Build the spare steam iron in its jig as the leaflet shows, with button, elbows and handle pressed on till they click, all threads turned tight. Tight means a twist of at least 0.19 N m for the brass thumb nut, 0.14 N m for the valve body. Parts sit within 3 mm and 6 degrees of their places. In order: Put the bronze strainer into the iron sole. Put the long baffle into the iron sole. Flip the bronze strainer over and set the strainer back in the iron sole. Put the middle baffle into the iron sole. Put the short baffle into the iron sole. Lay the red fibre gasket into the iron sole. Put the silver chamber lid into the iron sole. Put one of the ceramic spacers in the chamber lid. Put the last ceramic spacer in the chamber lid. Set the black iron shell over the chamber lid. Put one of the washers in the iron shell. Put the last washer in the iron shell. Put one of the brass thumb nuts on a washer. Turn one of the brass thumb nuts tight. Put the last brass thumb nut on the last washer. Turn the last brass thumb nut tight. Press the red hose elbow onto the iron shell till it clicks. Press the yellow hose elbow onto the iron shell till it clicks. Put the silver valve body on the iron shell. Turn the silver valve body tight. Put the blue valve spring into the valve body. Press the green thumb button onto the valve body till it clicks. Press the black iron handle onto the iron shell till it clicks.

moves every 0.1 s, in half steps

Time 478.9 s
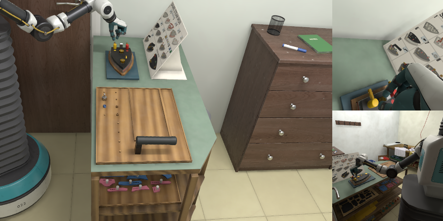C537 R462714674499600500566501575004t515533625i516562627m506543577r490540566l479539560e382682613

Rt499464501i503537501m498522541
Rt500460498i504539497m500555544
Rt500470496i506526496m501554527
Ri505512497m502540507
hold
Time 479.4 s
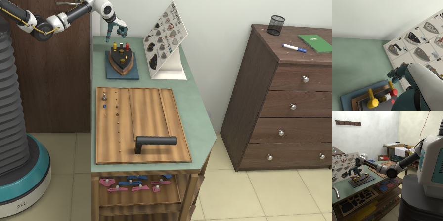C537 R462714674499600500566501575096t515489623i523606624m506603625r490540566l479539560e382682613

hold
R497492484502496499500t500505501i501495501m500493500
R497490466502490499500t500511501i500488501m500487500
R498490430500482497500t500515501i500486501m500487500
R499492403500476500500t500513500i500488500m500488500
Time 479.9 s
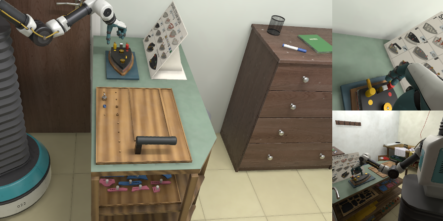C537 R462713664501600500559499580076t515501624i524592626m506592625r490540566l479539560e383685607

R498496384500472500500t500512500i500488500m500488500
R497496379500470500500t500513500i500489500m500488500
R497496379500470500500t500513500i500489500m500488500
R498496381500470500500t500511500i500488500m500488500
R498496378498470501500t500508500i500495500m500495500
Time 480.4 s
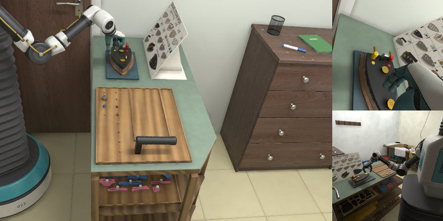C537 R462713635501600500537499593039t515520624i524574626m506573625r490540566l479539560e389691577

R498498378498470501500t500502500i500494500m500496500
R498496378500470500500t500503500i500497500
R498498378500470500500t501508498i500494499m500495499r500500499l500500499
R500496379500472500500t500502500i500499500m500499500r499500500l501500500
R500498379500472503500
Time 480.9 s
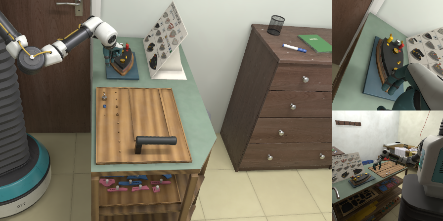C537 R462713604502600500513500599029t515525624i524569625m506569625r490540565l479539560e395679539

R498496381500470503500r500500501
R498496381500470500500
R499498385500472500500
R498502396500474500500
R499506425501480502500
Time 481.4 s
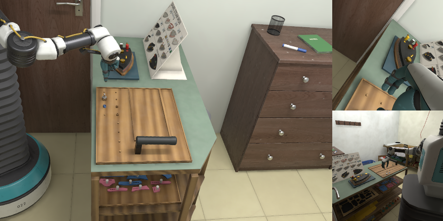C537 R462713576501600500488500599032t515524624i524570626m506570625r490540566l479539560e397654517

R498510454500488500500
R496508483
R496502495
hold
hold
R498516501500500503500
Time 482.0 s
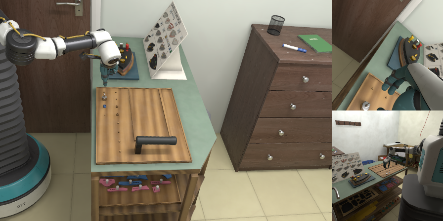C537 R462715572501600500485500599032t515524624i524570626m506570625r490540566l479539560e397651515

R497540503
R495570504500500503500
R497586503
R497580503
R497558503
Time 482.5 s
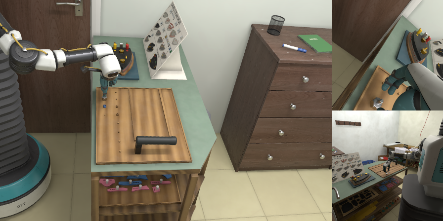C537 R461732572499600500485499599032t515524624i524570626m506570625r490540566l479539560e395667524

R496536501
R497520500
R497510500
R498504501
R498500501500502500500
